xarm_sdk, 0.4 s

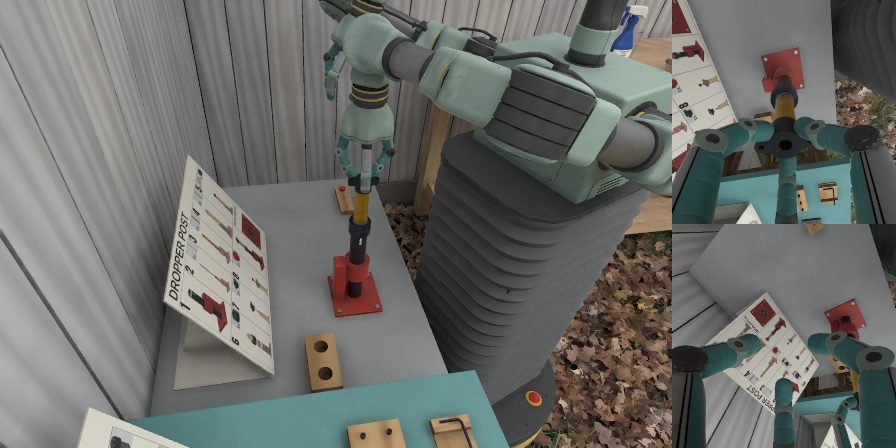R 355 -303 410, 29 -8 -95, -9 99 -10, 50, tips 0 -33 146, 29 16 146, -29 16 146. L 415 -99 335, 0 0 -100, -100 3 0, 27, tips 0 20 145, 13 -12 145, -25 -10 147. Base. Camera 797 452 799, -38 -65 -66, -87 49 3
right.set_servo_cartesian([354.6, -302.9, 409.6, -173.8, 16.3, -173.3])
right.set_gripper_position(300)
right.move_thumb(0.0, -33.2, 146.0)
right.move_index(28.7, 16.4, 146.2)
right.move_middle(-28.7, 16.2, 146.3)
left.set_servo_cartesian([415.1, -98.7, 335.1, -179.9, 0.3, -92.0])
left.set_gripper_position(162)
left.move_thumb(0.0, 19.6, 145.3)
left.move_index(13.2, -11.7, 144.9)
left.move_middle(-25.4, -10.2, 147.0)
base.move(0.0, 0.0, 0.0)

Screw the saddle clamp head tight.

right.set_servo_cartesian([354.7, -302.6, 409.7, -173.8, 16.3, -173.3])
right.set_gripper_position(299)
right.move_thumb(0.0, -33.3, 146.0)
right.move_index(28.9, 16.4, 146.1)
right.move_middle(-28.9, 16.2, 146.3)
left.set_servo_cartesian([415.2, -98.0, 334.8, -179.9, -0.1, -104.2])
left.set_gripper_position(70)
left.move_thumb(-1.0, 10.6, 141.3)
left.move_index(4.0, -3.1, 139.3)
left.move_middle(-1.8, -3.5, 137.5)
base.move(0.1, 0.0, 0.0)
